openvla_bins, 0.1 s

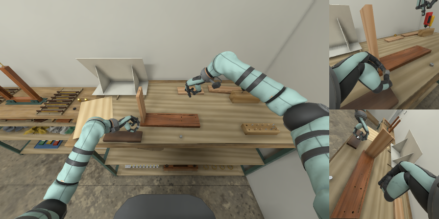R 130 -70 575, 2 70 71, -91 -28 30, 0, tips 17 37 67, 14 40 104, 5 37 62. L -136 94 598, 67 55 50, -16 76 -63, 4, tips 14 -27 90, 15 -48 92, 5 -38 53. Base. Head 0 42. Camera 585, 0 -69 -72

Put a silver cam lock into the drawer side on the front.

128 128 128 128 128 128 0 128 128 128 128 128 128 128 128 128 122 123 137 125 136 116 0 128 128 128 128 128 128 128 128 128 128 128 128 128 128
